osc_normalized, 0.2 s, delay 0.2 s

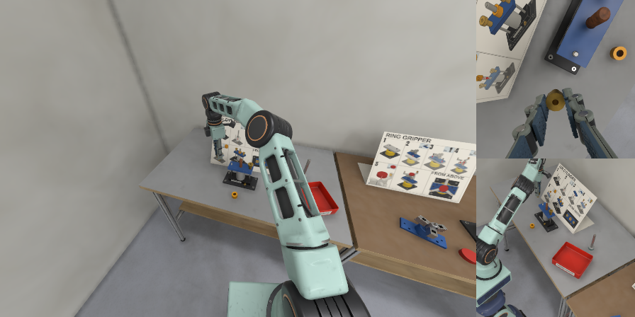R 640 264 178, -1 -1 -100, -89 -45 1, 25. Base. Camera 4 138 716, 75 3 -67, 4 -100 0

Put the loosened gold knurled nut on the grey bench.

[0.010, 0.024, -0.212, -0.007, -0.003, -0.643, 0.70, 0.000, 0.000, 0.000]
